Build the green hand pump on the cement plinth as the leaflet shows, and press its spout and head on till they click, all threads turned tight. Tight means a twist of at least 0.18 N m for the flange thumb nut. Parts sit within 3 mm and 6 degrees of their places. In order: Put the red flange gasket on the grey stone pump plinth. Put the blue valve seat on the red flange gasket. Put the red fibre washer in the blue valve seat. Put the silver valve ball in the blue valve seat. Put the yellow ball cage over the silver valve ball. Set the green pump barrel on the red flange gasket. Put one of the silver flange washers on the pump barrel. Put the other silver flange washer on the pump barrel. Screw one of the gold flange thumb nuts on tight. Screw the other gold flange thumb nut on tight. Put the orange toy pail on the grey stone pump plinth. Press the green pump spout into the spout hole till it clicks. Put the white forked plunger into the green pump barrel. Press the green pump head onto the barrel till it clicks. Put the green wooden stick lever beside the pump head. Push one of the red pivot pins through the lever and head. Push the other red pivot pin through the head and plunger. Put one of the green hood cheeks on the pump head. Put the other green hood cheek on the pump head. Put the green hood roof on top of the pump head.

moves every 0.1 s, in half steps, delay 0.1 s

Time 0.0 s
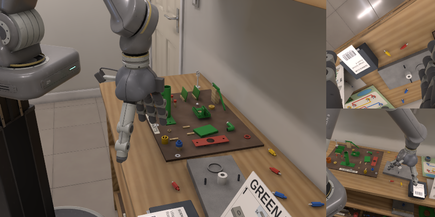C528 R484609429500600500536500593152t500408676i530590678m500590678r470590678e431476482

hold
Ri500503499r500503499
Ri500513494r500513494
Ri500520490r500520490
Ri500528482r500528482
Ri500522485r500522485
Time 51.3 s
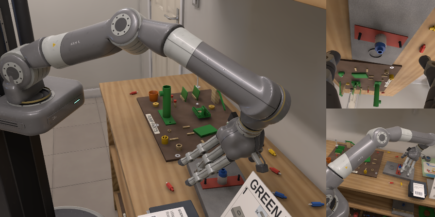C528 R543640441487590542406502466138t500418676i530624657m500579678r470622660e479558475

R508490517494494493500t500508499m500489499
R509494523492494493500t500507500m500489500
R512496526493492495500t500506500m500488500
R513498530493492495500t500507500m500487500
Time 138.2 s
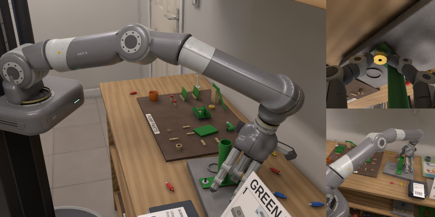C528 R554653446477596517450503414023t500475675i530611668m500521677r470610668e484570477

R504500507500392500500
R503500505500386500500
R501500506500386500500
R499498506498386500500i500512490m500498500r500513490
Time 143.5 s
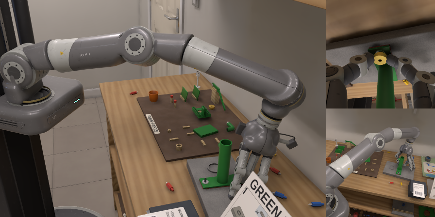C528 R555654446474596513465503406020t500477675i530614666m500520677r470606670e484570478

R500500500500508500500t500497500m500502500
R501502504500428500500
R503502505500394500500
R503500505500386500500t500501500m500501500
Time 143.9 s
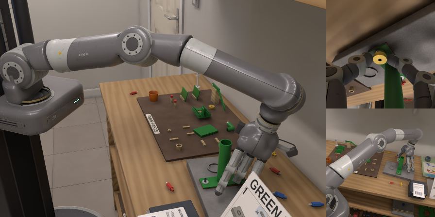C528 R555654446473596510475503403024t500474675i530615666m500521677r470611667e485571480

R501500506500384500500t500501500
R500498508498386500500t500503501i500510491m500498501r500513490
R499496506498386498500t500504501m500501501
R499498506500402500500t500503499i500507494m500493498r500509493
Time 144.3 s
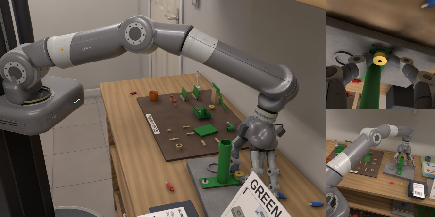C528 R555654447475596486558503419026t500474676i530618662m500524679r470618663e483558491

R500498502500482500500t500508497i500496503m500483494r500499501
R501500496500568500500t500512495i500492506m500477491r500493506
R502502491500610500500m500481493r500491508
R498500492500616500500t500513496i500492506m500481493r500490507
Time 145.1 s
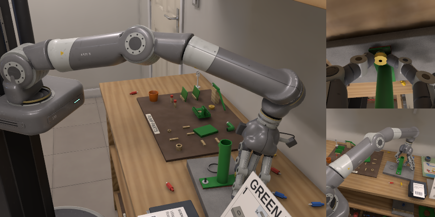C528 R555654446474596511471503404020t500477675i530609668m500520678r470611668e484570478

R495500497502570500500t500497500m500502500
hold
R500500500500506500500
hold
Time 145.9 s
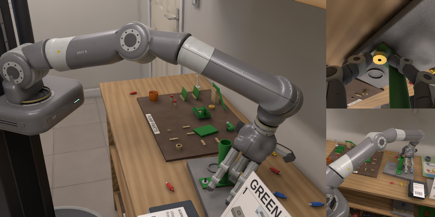C528 R554654446476596516454503411025t500474675i530615664m500522678r470613667e484571478

R501500506500388500500i500502498m500502500r500504497
R501500506498386500500
R501500506498386500500t500499500i500509493m500498500r500511491
R497498507500386500500t500503499i500507495m500494498r500508493
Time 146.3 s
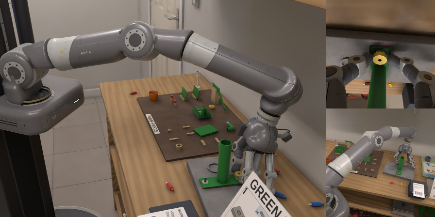C528 R555654447472596492537503407026t500474675i530617663m500523678r470616664e484563488

R497498505500396500500t500502500i500507495m500499500r500507494
R499498504500474500500i500502499m500495499
R503498503500562500500t500506498i500495504m500487496r500500499
R503502493500606500500t500511496i500493506m500481493r500494505
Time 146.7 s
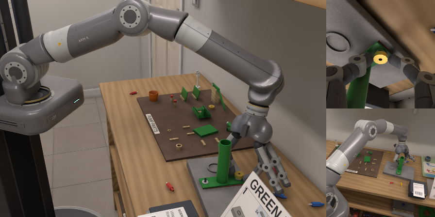C528 R554653447477596481571503430024t500475675i530625657m500523678r470623658e483558491

R500502492500616500500t500512496i500493506m500481493r500492506
R497500495500618500500t500512496i500492506r500492506
R497500495502616500500t500510497i500494504m500487495r500495504
R495500495502612500500t500503499i500499500m500495498r500501499
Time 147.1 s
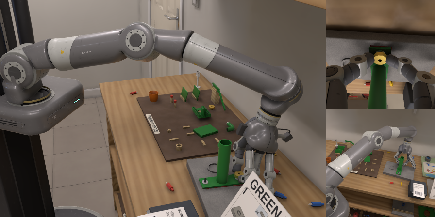C528 R555654446471596504493502400019t500477675i530615665m500519677r470615665e485572480

R495500495502604500500t500499500i500505496m500501500r500505496
R498500498500536500500t500498500i500506496
R500500502500448500500
R503502505500400500500
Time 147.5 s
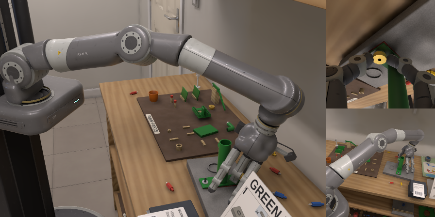C528 R554654446476596517451503413023t500474675i530619662m500520677r470618662e484571478

R503500505500386500500
R503498505500384500500
R501500506500384500500t500500501i500505495m500501501r500506495
R499498506500386500500t500503501m500503501
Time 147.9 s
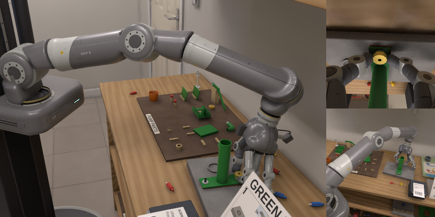C528 R555654446471596493533503406023t500474675i530619662m500521677r470619661e484564487

R497498507498388500500t500502500i500504497m500497500r500504497
R499500504498456498500t500508497i500496503m500488496r500495504
R500500500500550498500t500512495i500492506m500480493r500493506
R503502493502602500500r500493506
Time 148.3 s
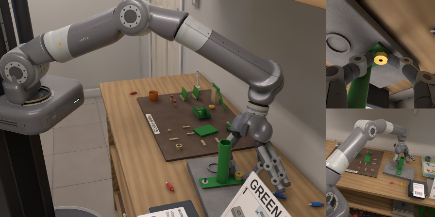C528 R555653447479596480574502432020t500477675i530621660m500521677r470622659e482557491

R500502492500614502500t500511497i500492506m500481493r500492506
R499500494500616500500t500511496i500492505r500492506
R497502495502616500500t500510497m500484494
R497500495502614500500t500504499i500499500m500493498r500501500
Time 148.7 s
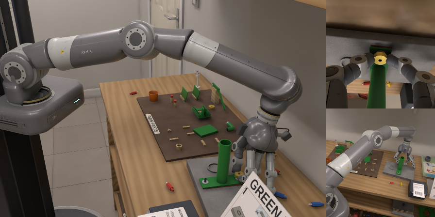C528 R555654447471596503497502400019t500477675i530611667m500519677r470613667e485571480

R495500495502610500500t500499500i500506496m500501500r500505496
R495500497500552500500t500498500m500502500
R500500500500464500500
R505502505500406500500
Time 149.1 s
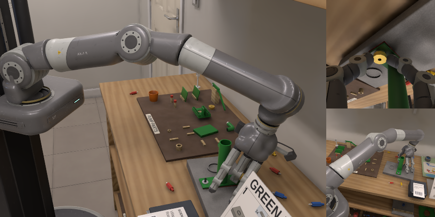C528 R554654446477596518448503415023t500475675i530615664m500521677r470616664e484570478

R503502505500388500500
R501500506500384500500
R501500506500384500500
R499500506498386500500t500503499i500507495m500496499r500506495
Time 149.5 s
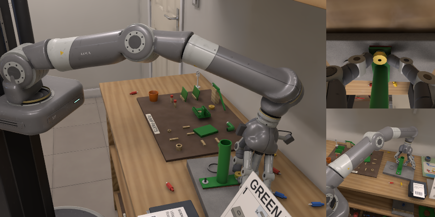C528 R555654446471596495529504404023t500474675i530616664m500521677r470617663e484564486

R497500507498386500500t500508498i500501500m500488497r500500501e477416554
R499500506500438500500t500513496i500495504m500482494r500492505
R500498502500532500500r500492506
R503500495500596500500t500511497i500492506m500481493r500492506
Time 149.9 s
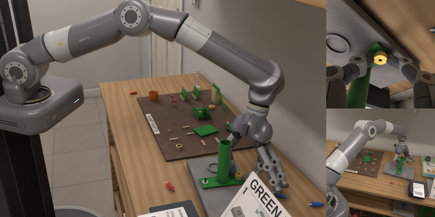C528 R555654447479596479577503436019t500477675i530616664m500520677r470614665e482557492

R503500493500616500500i500492505m500480493r500492505
R501500494500616500500i500492505m500482493r500492505
R499500494502616500500t500512496i500492505r500492505
R497500495502614500500t500506498i500499501m500491497r500499501
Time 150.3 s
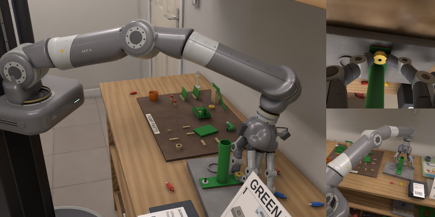C528 R555654446470596502502502400019t500477675i530607670m500519677r470606671e485571481

R497500497502612500500t500499500i500505497m500499500r500505497
R497500497500590500500t500498500m500501500
R498500498500546500500t500498500m500502500
Rt500499500
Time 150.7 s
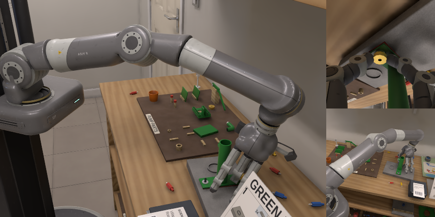C528 R554654446479596521435503424023t500475676i530609669m500520678r470608669e483568477

hold
hold
R502500502500454500500
R502502502502406500500
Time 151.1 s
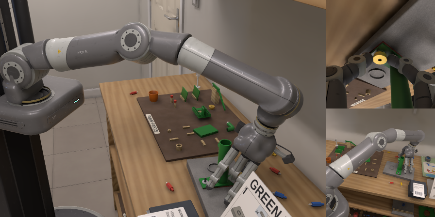C528 R554654446479596521437503422024t500474676i530610668m500521677r470610669e484570477

R503502503500390500500
R503500505500388500500m500502500r500501499
R501500506500386500500
R499500506500386500500t500503500i500514489m500499501r500515488
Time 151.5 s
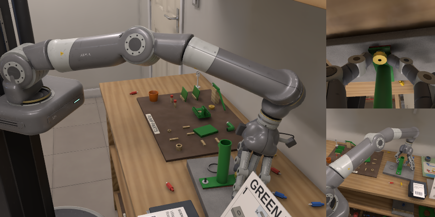C528 R555654446471596499516504401025t500474676i530610668m500522677r470610668e485568485

R497498507500386500500t500502500m500498500r500514489
R497498507500396498500t500507498i500507495m500489497r500507495
R501500504500474498500t500512496i500493505m500480493r500494504
R502500498498564500500t500512496i500492506m500479492r500492506
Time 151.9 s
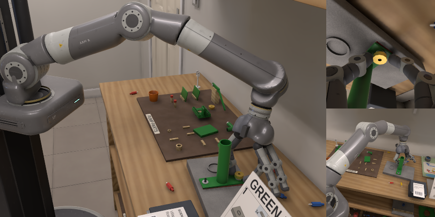C528 R555654447480596479580504440022t500476675i530622660m500521677r470622659e482555492

R502502491500606502500t500511496i500492506m500480492r500492506
R500500492500616500500t500512496i500492505m500482493r500492505
R498502492500618500500i500492505r500492505
R496502493502616500500t500510497m500486495
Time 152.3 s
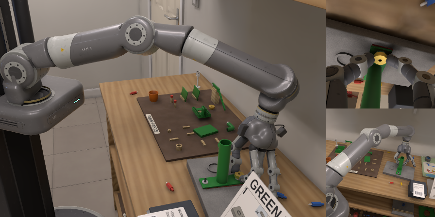C528 R555654447471596498515503401019t500477675i530611667m500519677r470611667e485570482

R494500493502614500500t500504499i500502499m500494498r500502499
R495500495500606500500t500499500i500506497m500501500r500506497
R498500498500536500500t500498500m500502500
R500502502502448500500r500503498
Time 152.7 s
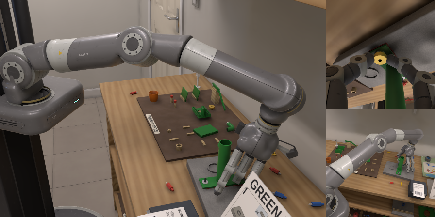C528 R554654446478596519443503418022t500475675i530612667m500520677r470612667e484569478

R503502503500400500500
R503500505500388500500
R501500506500386500500
R501500506498386500500t500499500i500511491m500502501r500511492
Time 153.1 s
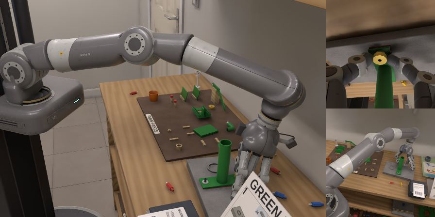C528 R555654446471596500512504401024t500474675i530614666m500521677r470613666e485568484

R499500506498386500500t500505499i500508493m500495499r500509494
R497500507500390500500t500510497i500502498m500487496r500500501
R498500502500456500500t500513496i500493505m500482494
R502500498500548500500i500492506r500491507
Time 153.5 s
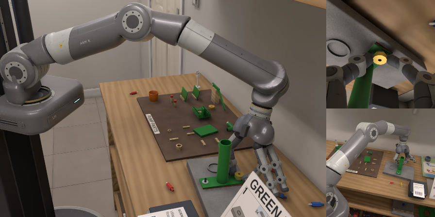C528 R555654447480596479580504439021t500476675i530619661m500520677r470619662e481554492

R503502493500602500500t500511497i500492506m500481493r500494505
R501500494500614500500i500492505r500495503
R499500494500616500500t500512496i500492505r500497502
R499500494502618500500t500511496i500493504m500484494
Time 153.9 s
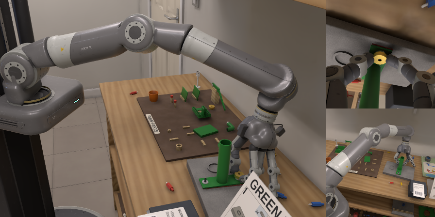C528 R555654446471596497520503402019t500476675i530609668m500519677r470609669e485569483

R497500495502614500500t500505499i500500501m500493498r500501500
R497500495502610500500t500499500i500505497m500501500
R499500496500552500500t500498500m500502500
R500502502500462500500
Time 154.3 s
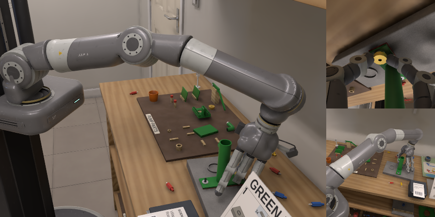C528 R554654446478596519443503418022t500475676i530609669m500520677r470609670e484569477

R503502505500406500500
R503500505500388500500
R503500505500384500500
R501500506500384500500
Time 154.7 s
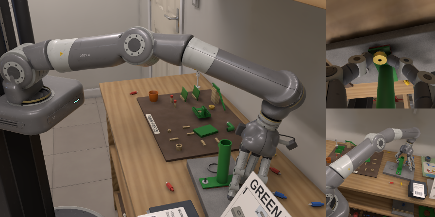C528 R555654446471596501508504400024t500474676i530611667m500521677r470608670e485568484

R499500506498386500500t500504499i500512491m500496499r500516487
R497498507498386500500t500509497i500506496m500488496r500512491
R499498506500438500500t500513496i500496502m500480493r500506495
R500498500500530500500i500492506r500497502
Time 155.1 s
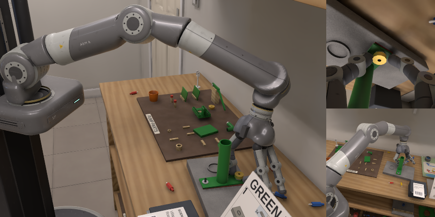C528 R555654447479596479579504438022t500475675i530618662m500521677r470617664e482554492

R503500493500594500500t500512496i500492506m500482493r500493505
R500500492500614500500i500492505r500492505
R498500492500618500500i500492505m500483494r500492505
R498500492500616500500i500493504r500492505
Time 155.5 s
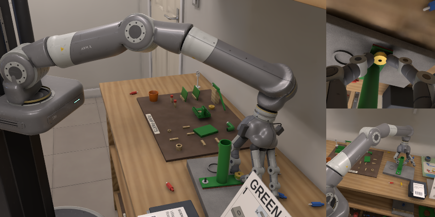C528 R555654447471596496524503403020t500476675i530607670m500519677r470610669e485569483

R497500495502614500500t500506498i500500501m500491497r500499501
R495500495502612500500t500501500i500505497m500499500r500504497
R495500497502590500500t500498500m500501500
R498500498500546500500i500504497m500501500r500504497
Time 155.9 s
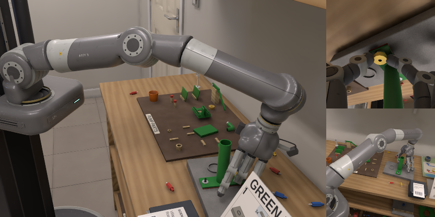C528 R555654446478596519444503417022t500475675i530607671m500520677r470608670e483568477

R498500500500514500500i500504497
R500500500i500506496
Ri500506496
R500502500500478500500t500501500
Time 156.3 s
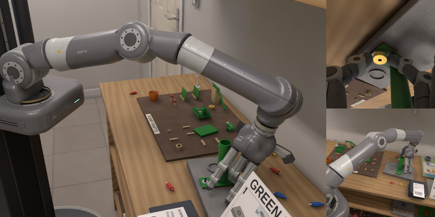C528 R554654446480596522434503425024t500474675i530606672m500521677r470610668e483567477

R500502502500436500500
R503500503500402502500i500504497
R503500503500390502500t500502499
R501500506500388500500
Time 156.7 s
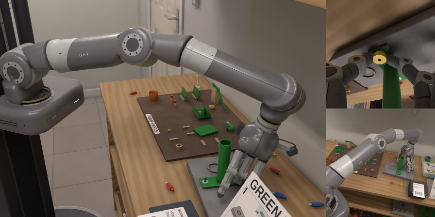C528 R555654446472596509482503402023t500474675i530609670m500521677r470611668e485572480

R499500506500386500500
R499500506500386500500t500503500i500516488m500498500r500513490e491432561
R499500506500386500500t500507498i500512490m500490497r500508495
R499500504500422500500t500512496i500506495m500483494r500498501
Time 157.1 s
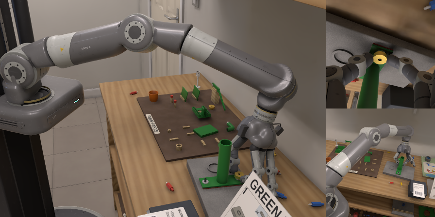C528 R555654447475596484563504423022t500475675i530614666m500520677r470616664e483557492

R500500500500512500500i500496503
R503500495500586500500i500495504m500482493
R503502493500612500500t500510497i500497502r500498501
R499500494500616500500t500511497i500498501m500483494r500502499
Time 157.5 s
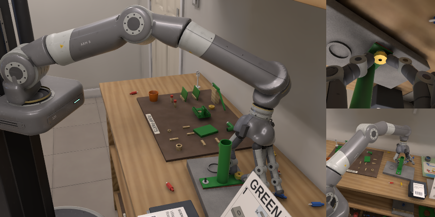C528 R555654447473596489548504412019t500477675i530611669m500519676r470606671e485565487

R498500492500616500500i500498501r500503498
R496502493500616500500t500507498m500490497r500503498
R495500495502614500500t500501499i500501499m500498499r500499500
R497500497502584500500t500499500m500501500
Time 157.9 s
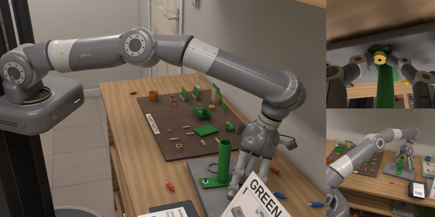C528 R554654446474596513464503407019t500476675i530608670m500519677r470605672e484571478

R500500498500500500500m500501500
R503500503500424500500i500500501
R503502505500392500500i500499501
R501500506500386500500t500501499i500501500m500501500r500508496
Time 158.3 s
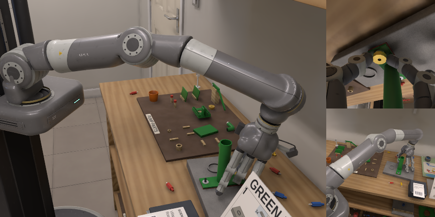C528 R555654446472596510477504403023t500474675i530610669m500520677r470599676e485572480

R501500506500386500500
R501500506498386500500t500502500i500515488m500499500r500525482
R499500506498386500500t500506499i500511491m500491498r500517487
R497500507500408500500t500511497i500505496m500484495r500507495
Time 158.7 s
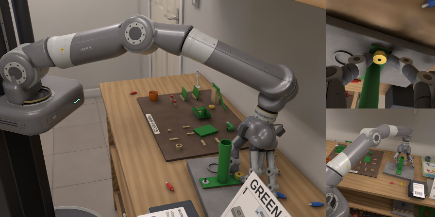C528 R555654447475596485560504420023t500474675i530616664m500520676r470613666e483558491

R500500502500492500500t500512496i500493505m500483494r500494505
R501500496500576500500t500512496i500492506m500482493r500492506
R503502493500612500500i500492506m500481493r500492506
R501500494500616500500i500492505r500494504
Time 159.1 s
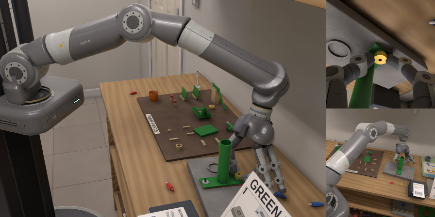C528 R555654447473596487552503414019t500477675i530613666m500519677r470612667e485564488

R498500492500616500500i500492505r500493504
R497502495502616500500t500508498i500496503m500487496r500497502
R497500495502614500500t500502499i500503499m500496499r500502499
R497500495502606500500t500499500i500505497m500501500r500505497
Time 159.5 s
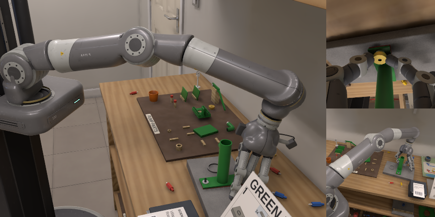C528 R554654446473596512468503405019t500476675i530607671m500519677r470606671e484571478

R497502497502566500500t500498500i500504497m500502500
hold
R500500500
R500500500500500500500
